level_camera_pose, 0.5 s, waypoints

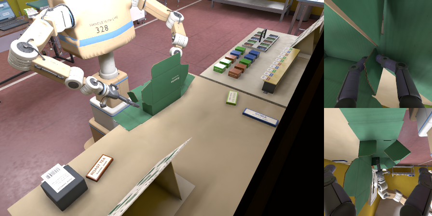R -179 702 936, 61 63 48, -63 1 78, 126, tips 0 -100 127, 0 100 130. L 65 809 1129, -5 93 -35, 67 29 69, 0, tips 0 2 142, 0 -10 147. Base. Camera 831, 0 64 77, 100 1 0
R455676484561563548437501578126t500500500i500500500 L516702532495593465567529569000t500500500i500500500 B500500500

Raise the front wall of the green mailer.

R456693480568551552432516572126t500498499i500502498 L516704533494594466567529569000t500485491i500536478 B500501500
